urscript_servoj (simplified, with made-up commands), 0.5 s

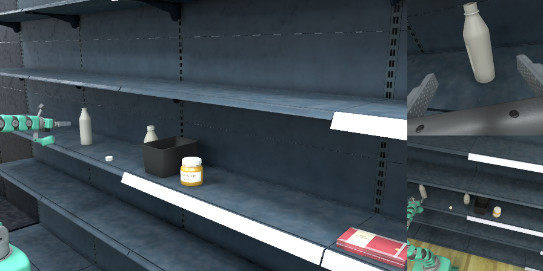R joints -20 -2 -23 27 -137 -1 2, 571 248 149, 98 11 -16, 11 -99 2, 110. Torso joints 200. Camera -603 -1616 541, 77 60 -22, 61 -79 0
servoj([-0.3575, -0.0405, -0.3981, 0.4783, -2.3902, -0.0153, 0.0278])
rq_move(0)
set_torso([0.200])

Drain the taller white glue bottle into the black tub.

servoj([-0.2744, 0.0049, -0.3605, 0.4530, -2.3940, 0.0085, -0.0189])
